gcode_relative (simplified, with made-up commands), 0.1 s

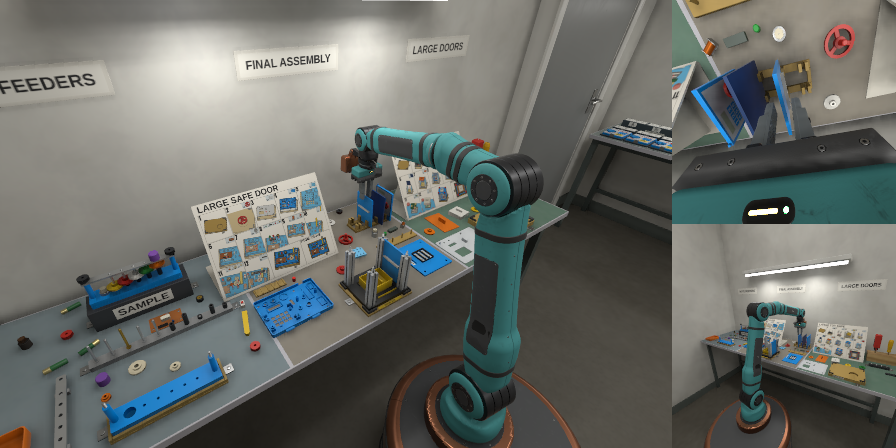R 692 -238 141, 0 0 -100, 23 97 0, 22. Base. Camera 13 672 771, 56 -61 -56, -73 -68 1

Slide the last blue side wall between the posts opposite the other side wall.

G91 G1 X0.0 Y-0.3 Z-3.4
